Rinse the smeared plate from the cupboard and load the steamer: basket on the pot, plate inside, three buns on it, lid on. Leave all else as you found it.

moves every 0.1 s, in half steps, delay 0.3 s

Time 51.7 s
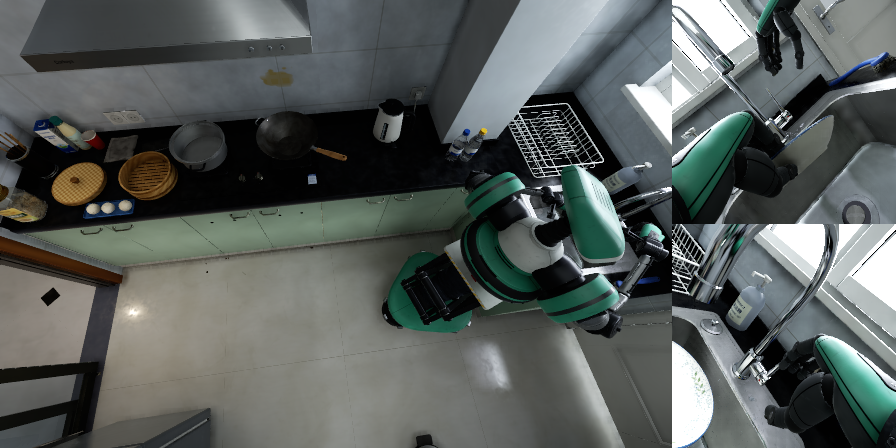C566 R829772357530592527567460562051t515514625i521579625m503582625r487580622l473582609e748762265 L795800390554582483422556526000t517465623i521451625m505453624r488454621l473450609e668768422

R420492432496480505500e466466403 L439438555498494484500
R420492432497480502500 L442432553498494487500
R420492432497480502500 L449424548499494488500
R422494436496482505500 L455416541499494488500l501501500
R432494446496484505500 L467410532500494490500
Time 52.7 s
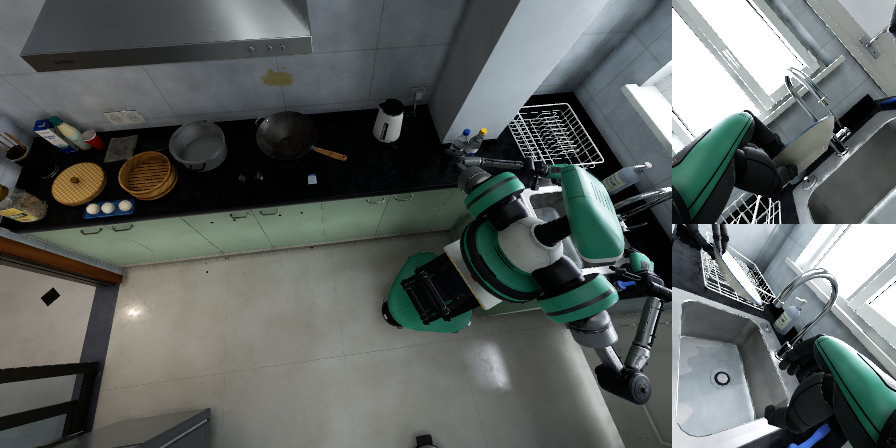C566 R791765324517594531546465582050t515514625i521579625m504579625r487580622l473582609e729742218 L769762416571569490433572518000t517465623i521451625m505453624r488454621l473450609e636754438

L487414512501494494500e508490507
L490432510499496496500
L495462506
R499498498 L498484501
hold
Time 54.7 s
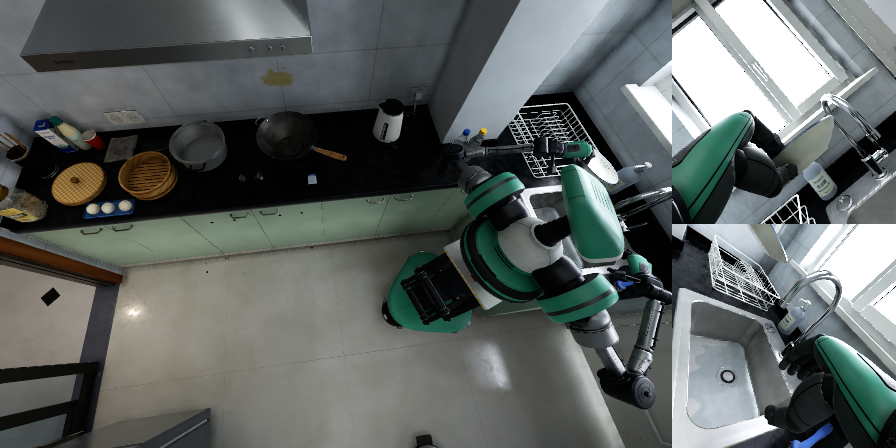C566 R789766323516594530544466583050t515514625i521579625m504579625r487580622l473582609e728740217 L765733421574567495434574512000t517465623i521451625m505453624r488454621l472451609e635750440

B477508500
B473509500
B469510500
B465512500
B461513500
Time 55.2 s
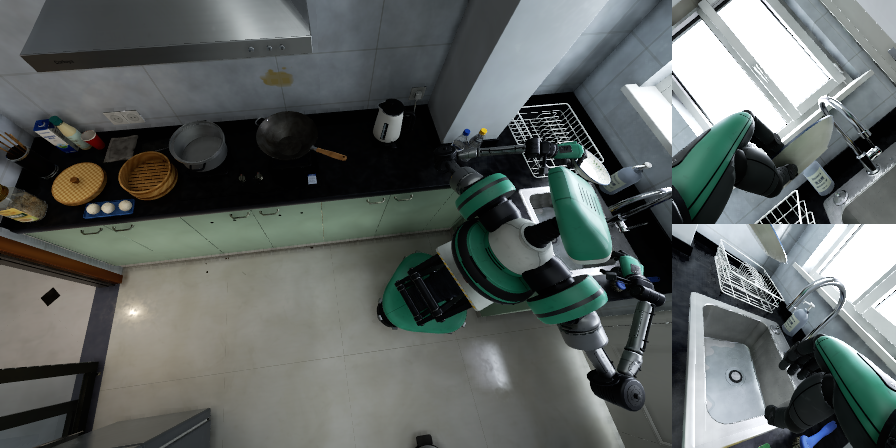C566 R779766322516594530544466583050t515514625i521579625m504579625r487580622l473582609e718740216 L755733420574567495434574512000t517465623i521451625m505453624r488454621l472451610e626749439

B458514500
B455514500
B452516500
B449517500
B446518500
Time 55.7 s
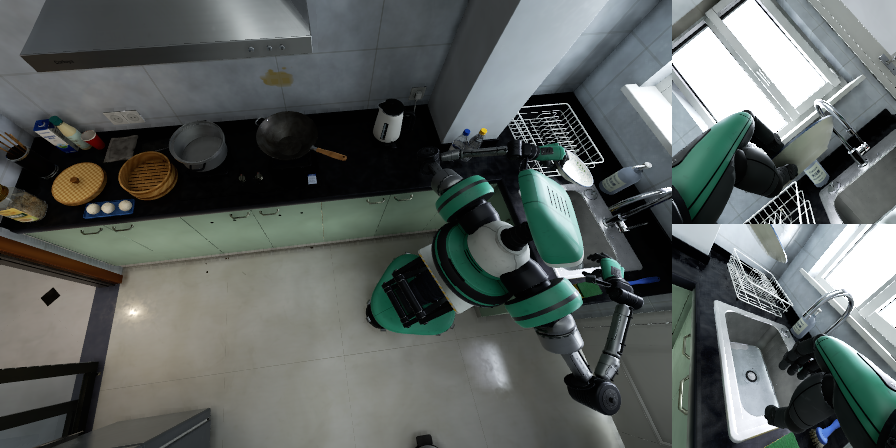C566 R759766320516594530544466583050t515514625i521579625m504579625r487580622l473582609e698740213 L734733417574567495434574512000t517465623i521451625m505453624r488454621l472451610e605749437

B443518500
B441519500
B439520500
B437521500
B434522500
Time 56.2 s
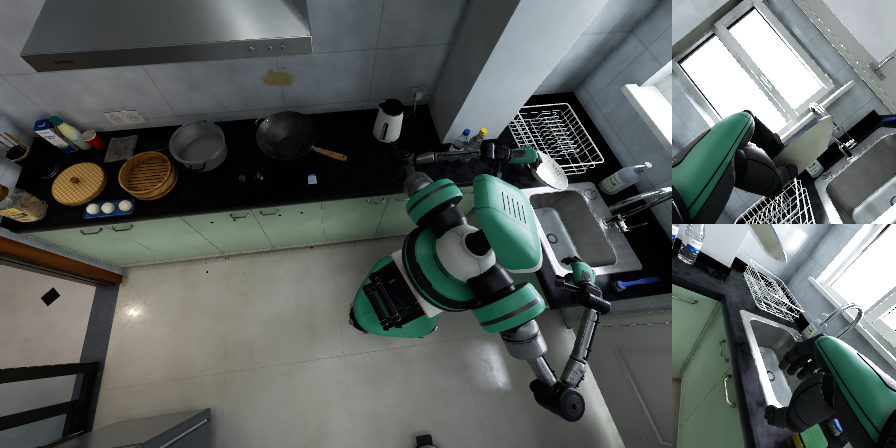C566 R730766316516594530544466583050t515514625i521579625m504579625r487580622l473582609e669740209 L705733414574567495434574512000t517465623i521451625m505453624r488454621l472451610e576749433

B433522500
B431522500
B430523501
B429523501
B429523500
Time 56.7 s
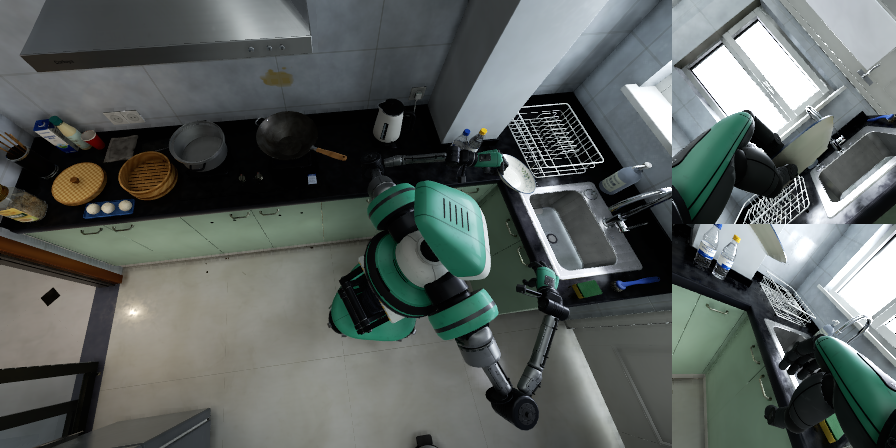C566 R694766311516594530544466583050t515514625i521579625m504579625r487580622l473582609e633740204 L669733409574567495434574512000t517465623i521451625m505453624r488454621l472451610e540749428

B428524500
B427524500
B427524500
B428524500
B428524500
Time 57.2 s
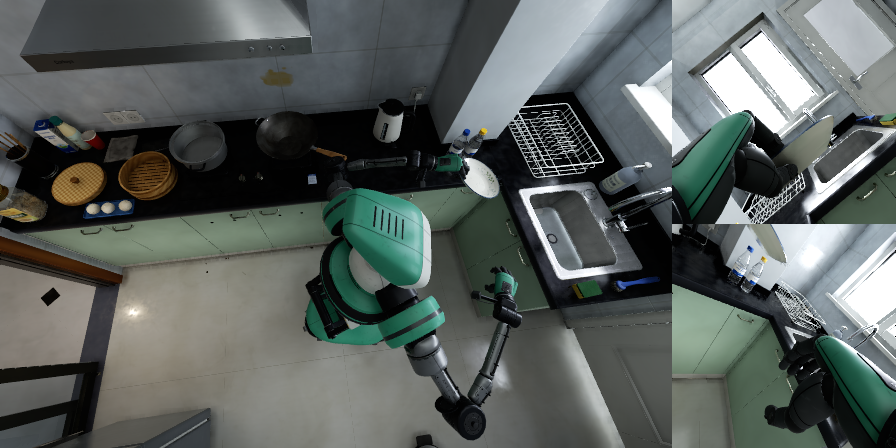C566 R654766306516594530544466583050t515514625i521579625m504579625r487580622l473582609e593740199 L629733404574567495434574512000t517465623i521451625m505453624r488454621l472451610e500749423

B428523500
B429523500
B430523500
B431523500
B433522500
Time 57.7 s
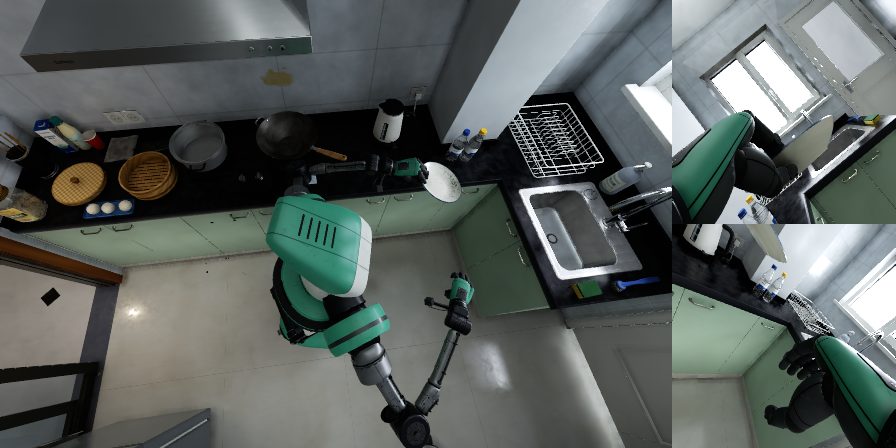C566 R613765300516594530544466583050t515514625i521579625m504579625r487580622l473582609e552740194 L588733398574567495434574512000t517465623i521451625m505453624r488454621l472451610e459750417

Lt501463480i498519490r500501500l500502499 B435521500
B436521500
B438520500
B441520500
B443519500
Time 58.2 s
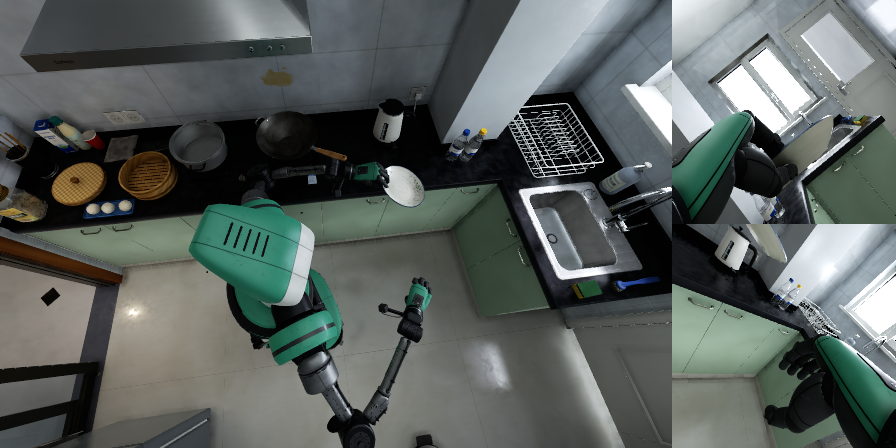C566 R574765295516594530544466583050t515514625i521579625m504579625r487580622l473582609e514740189 L549733393574567495434574512000t517464623i521451625m505453624r488454621l472451609e421749412

B445518500
B448516500
B452516500
B455515500
B458514500
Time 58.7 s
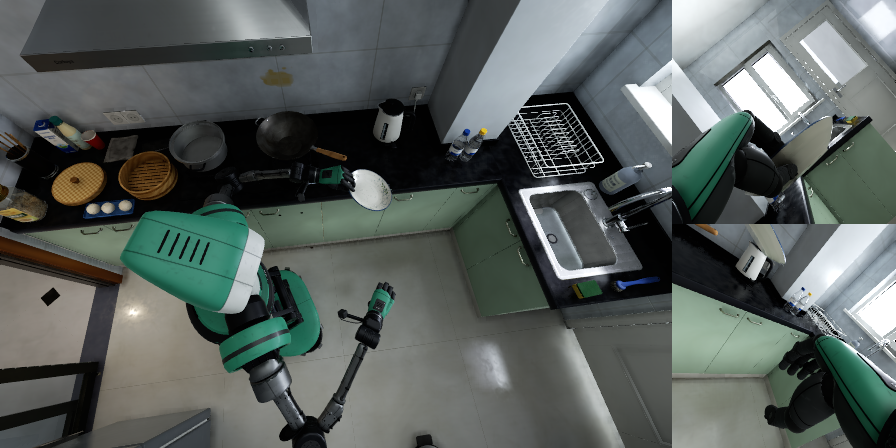C566 R541765291516594530544466583050t515514625i521579625m504579625r487580622l473582609e480740184 L516733389574567495434574512000t517464623i521450625m505453624r487454622l472452609e388750408

B461513500
B465512500
Lt500464481l502502499 B468510500
B472509500
B476508500
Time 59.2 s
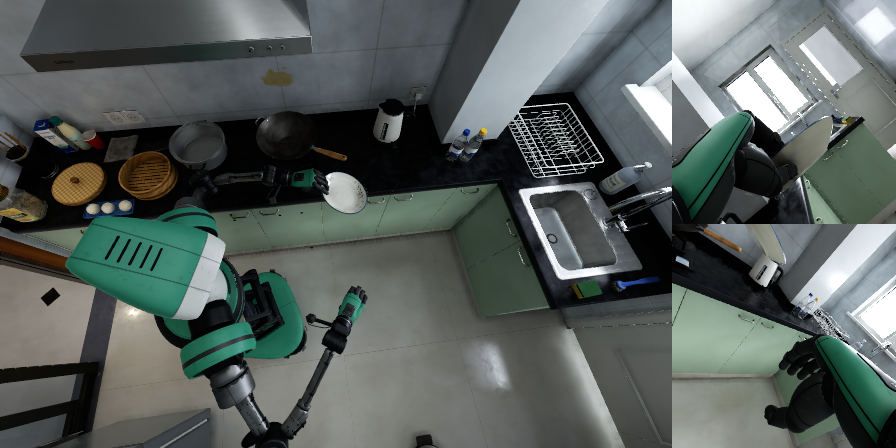C566 R516765288516594530544466583050t515514625i521579625m504579625r487580622l473582609e456740181 L491733385574567495434574512000t517464623i521450625m505453624r487454622l472452609e363750404

B480506500
B484505500
B488504500
B492503500
B495501501
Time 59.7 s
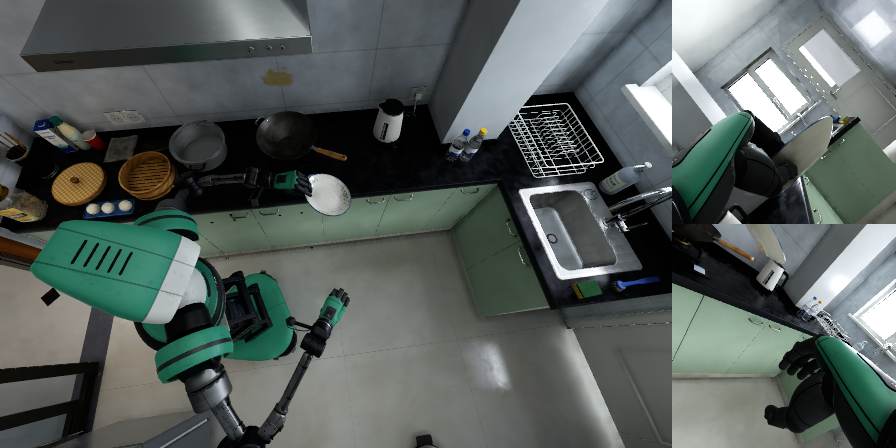C566 R501765285516594530544466583050t515514625i521579625m504579625r487580622l473582609e440740179 L476733383574567495434574512000t517464623i521450625m505453624r487454622l473452609e348750402

B498502503
B500505509
B500510519
L498498504500500497500 B499516529
Li498520491r501502499l500502499 B499521538
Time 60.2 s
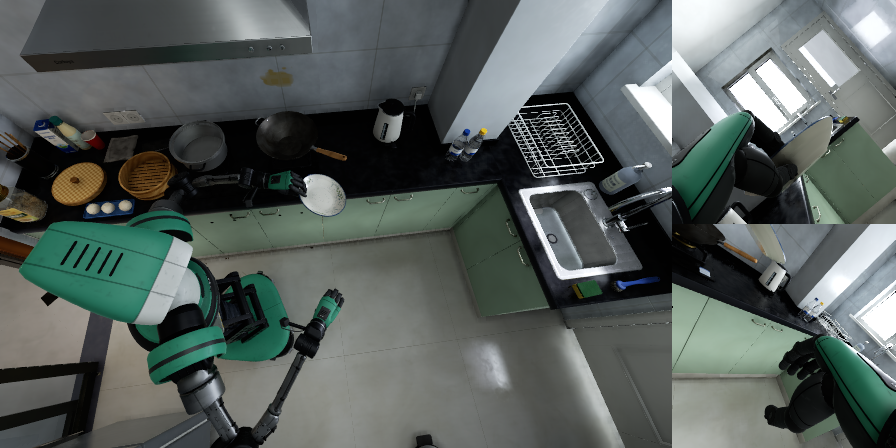C566 R497765285516594530544466583050t515514625i521579625m504579625r487580622l473582609e437740179 L472733383574567495434574512000t517464623i521450625m505453624r487454622l473452609e343750402

B498526547
B498529555
B497533562
B497536568
B496539573
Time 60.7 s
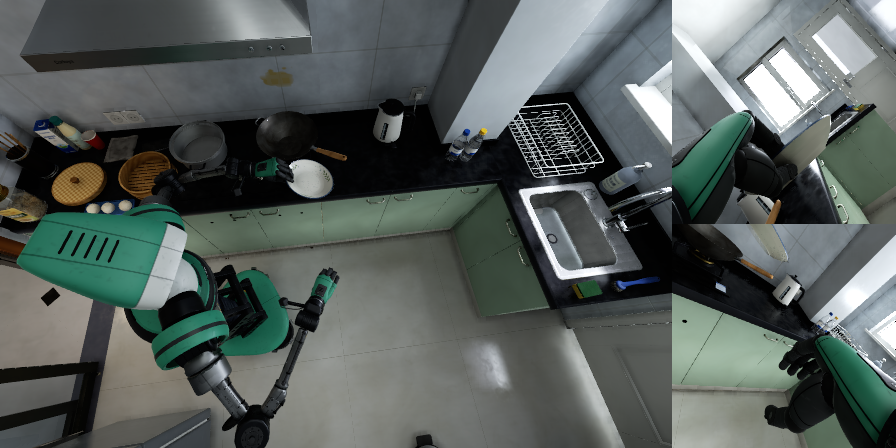C566 R491766308512594532534466588050t515514625i521579625m504579625r487580622l473582609e444740195 L455733402574567504433574504000t517464623i521450625m505453624r488454621l472453609e325750406

B496541576
B496543579
L496496498 B496543582
B495543582
B495543581
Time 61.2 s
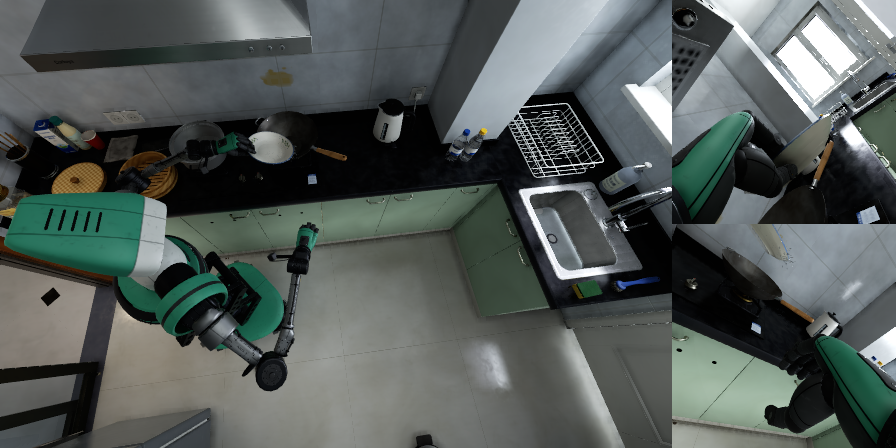C566 R470766356504594534510466593050t515514625i521579625m504579625r487580622l473582609e453740234 L410733437571567523434574487000t517465623i521450625m505454623r488455621l472453609e283750407

B496543579
B496541577
B496539572
B497536567
B497532560
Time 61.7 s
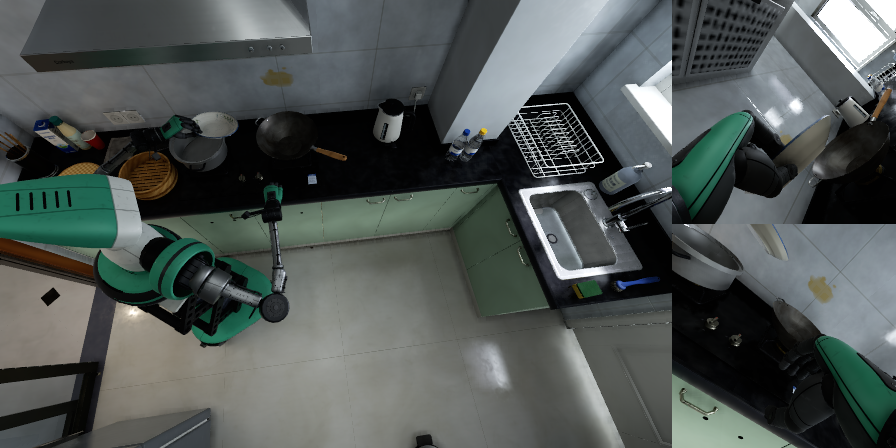C566 R429765402493594533482466592050t515514625i521579625m504579625r487580622l473582609e450740281 L348733462561567543441574468000t517465623i521451625m505454623r488455621l472453609e236749395

B498528553
B498524545
B499520537
B499515528
B500509518
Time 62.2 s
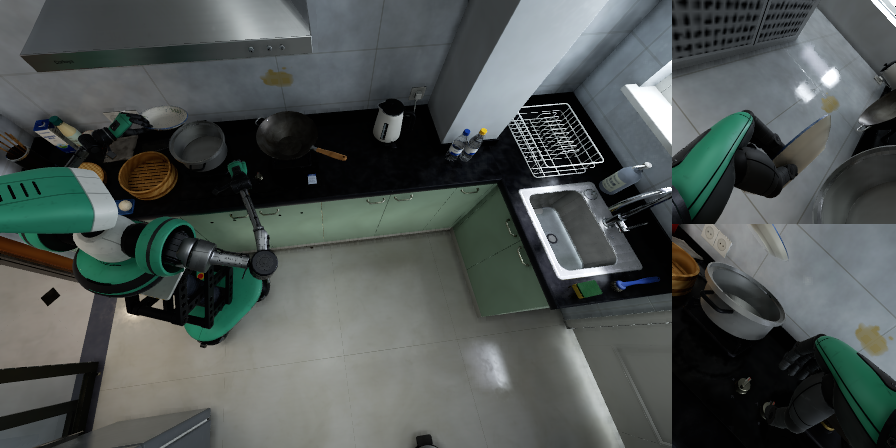C566 R388765428486594531460466585050t515514625i521579625m504579625r487580622l473582609e437740316 L295733467549567556451574455000t517465623i521451625m505454623r488455621l472453608e203749375

B500504509
hold
hold
hold
hold
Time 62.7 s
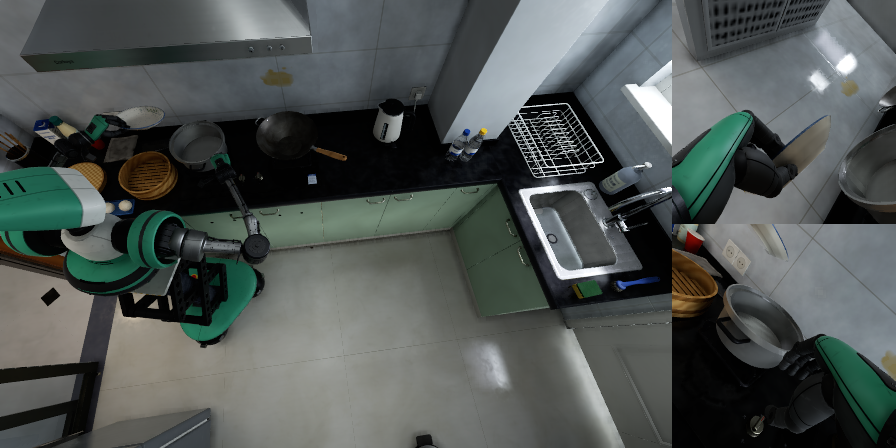C566 R371765436483594530452466581050t515514625i521579625m504579625r487580622l473582609e430740328 L274733466543567561455574450000t517465623i521451625m505454623r488455621l472453608e191750366

hold
hold
hold
hold
Le511518502
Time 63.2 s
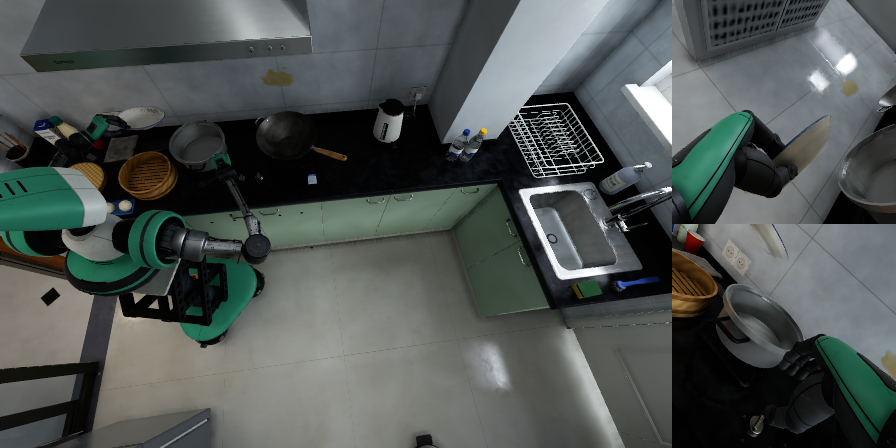C566 R371765436483594530452466581050t515514625i521579625m504579625r487580622l473582609e431740328 L275733466543567561455574450000t517465623i521451625m505454623r488455621l472453608e191750366

Lm500506497r500500499l502501500e527542503
Le540556503
Le547558503
Le551556505
Le554552505
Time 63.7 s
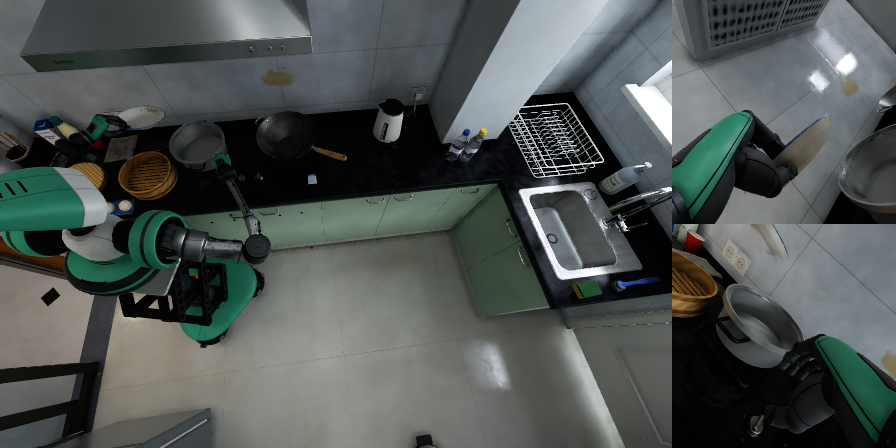C566 R371765436483594530452466581050t515514625i521579625m504579625r487580622l473582609e431740328 L275733466543567561455574450000t517465623i521451625m505454623r488454621l472453609e194754366

Le538534504
hold
hold
Li498519491r500500501l500501499
hold
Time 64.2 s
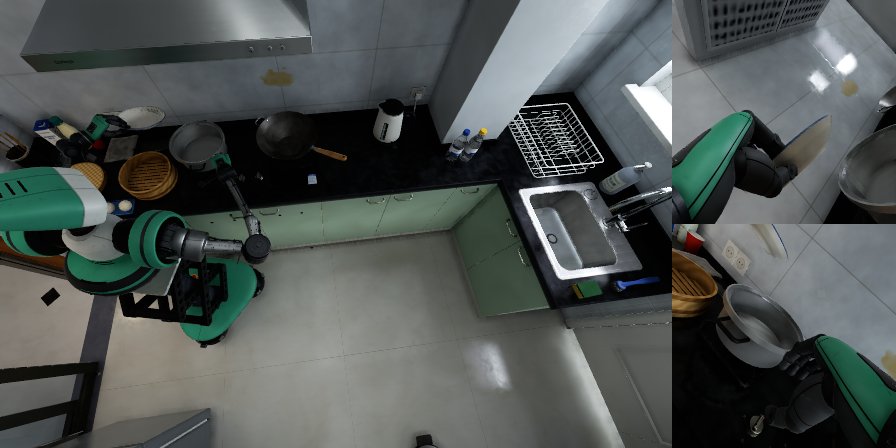C566 R371765436483594530452466581050t515514625i521579625m504579625r487580622l473582609e431740328 L275733466543567561455574450000t517464623i521451625m505454624r488454621l473452609e206767367

R499500498t500502500i500498500m500498500r500498500l500498500 L498496497m500506496r501503498
R474500495500498500500t500505500i500495500m500495500r500495500l500495500 L469496495503494500500
R439502488500496500500m500495500r500495500l500495500 L432498493503486500500
R412504486500494500500t500501500i501500500m500499500r500496500 L406498490503480500500e477500450
R400506482500494500500t500506499i500497499m500498499 L394500489504478502500r500501499e481502444
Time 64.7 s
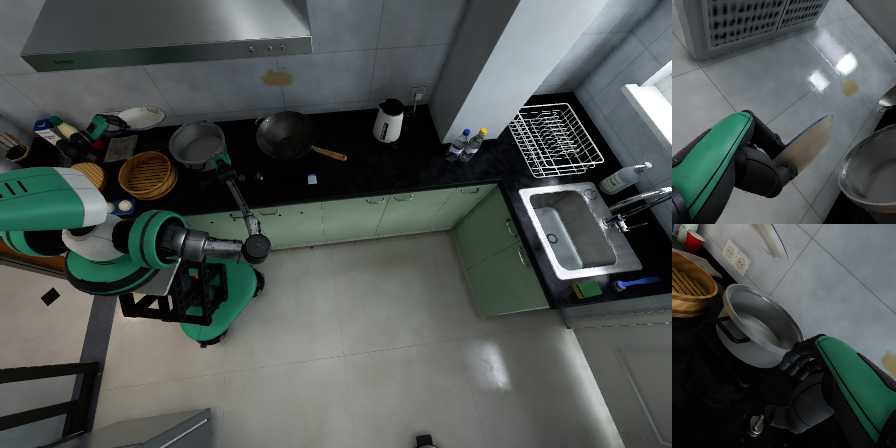C566 R371766436483594530452466581049t515515625i521578625m504579625r487580622l473581609e430740328 L275733466543567561455574450000t517465623i521451625m505454624r488454621l472452609e206767367

R398506484500492500500t500501500i500499500m500499500 L392500488504478502500e484502445
R398506484501492502500t500503500i500498500 L392500488504478502500e489502448
R398506484501492502500t500509499i500495500m500497500 L393500490502476503500e494504455
R398504484500492500500t500499500i500500501m500499500 L390500490502476503500e499504458
R400506482500494500500t500497500i500501500 L390500490504476502500r500501500e503504463
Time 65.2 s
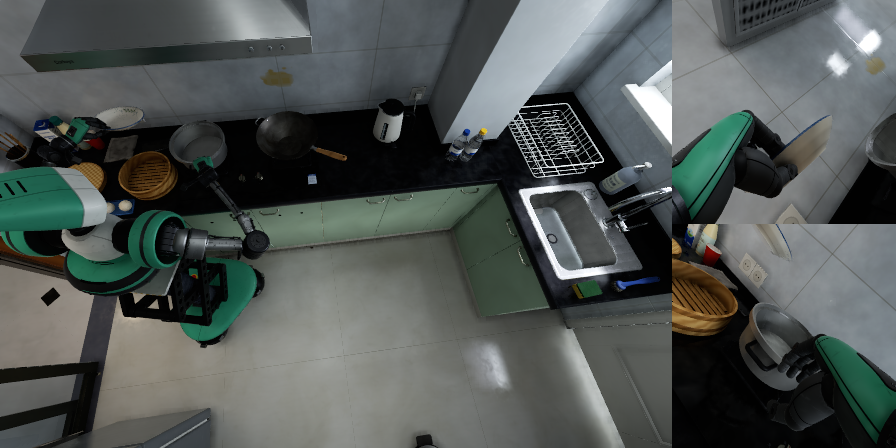C566 R349767432482594528448466579038t515521624i521573625m504574625r487574622l473576609e424753337 L251733464531566568463574444000t517465623i521451625m506454624r488454620l473452609e200767354

R400506482500494500500m500501500 L390498490504476502500e505506469
R400508482500494500500 L390500490502476503500e502504476
R399512485501494502500 L393500490502478503500e501502482
R400522487501494502500 L404500492504480502500
R403528490500494500500 L422498493504482502500
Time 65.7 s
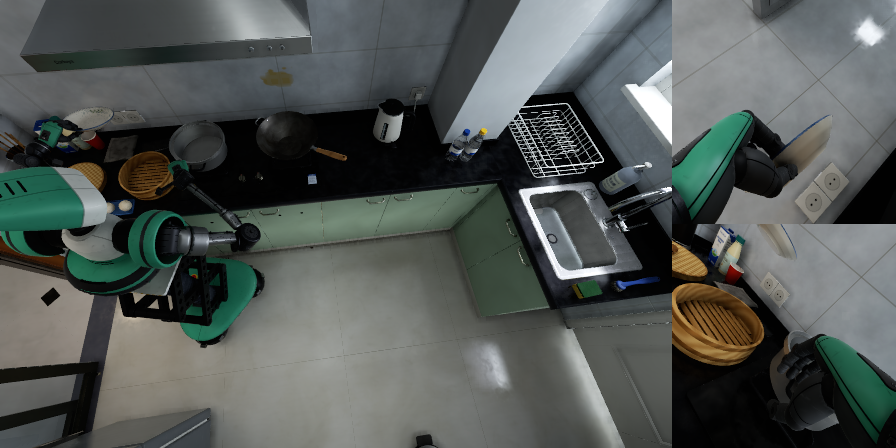C566 R322769428480594527443466575037t515521624i521573625m504573625r487574622l473576609e408767351 L221734461514566574474574439000t517465623i521451625m506453624r488454621l472452609e200768343

R405536493 L454498495
R409542498 L483496498501496502500
R410548500
R414552502
R426548500
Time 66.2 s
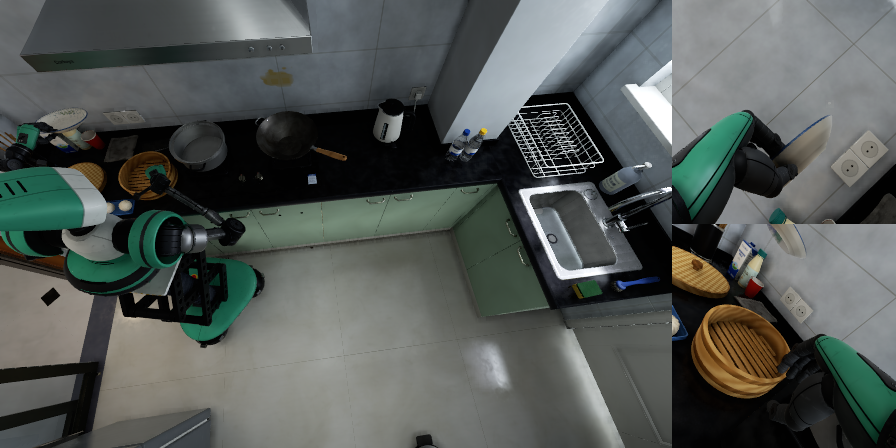C566 R295776425479594526440466572038t515520624i521573625m504573625r487574622l473576609e388776360 L197734460501565576482575436000t517465623i521451625m506454624r488454621l473452609e200768340

R440538500
R464524499
hold
R500500500
hold
